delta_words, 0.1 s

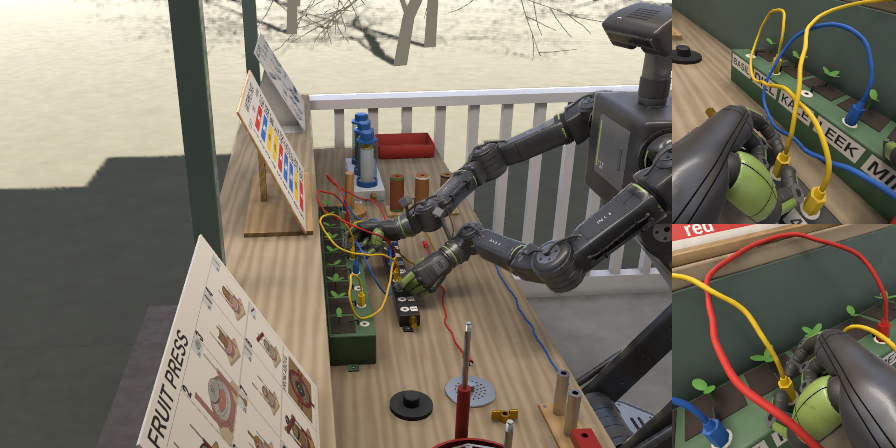R 24 800 1644, -62 63 -47, -69 -16 71, 6, tips 20 33 105, 19 62 108, 6 45 62, -10 44 55, -22 42 50. L 133 845 1561, -74 63 22, 36 9 93, 6, tips 21 -33 105, 19 -62 107, 7 -45 63, -10 -43 56, -22 -42 51. Base. Camera 886, -1 40 92, 100 2 0

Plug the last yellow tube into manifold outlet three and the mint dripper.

R right 0 tipaway 0 open 7t498494501i499505500m500498507r500498504l501497504 L right 0 tipaway 0 open 8t497506501i499494500m500501506r500501503l500501503 B500500500
